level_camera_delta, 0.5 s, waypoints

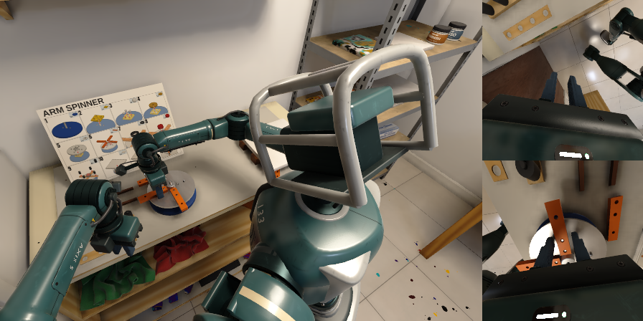R -251 699 531, -1 100 0, -56 0 83, 34. L -249 583 267, 0 100 0, 99 0 -12, 22. Base. Camera 771, 4 71 70, 100 -5 0

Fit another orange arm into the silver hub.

R505477503500505500501 L500500500
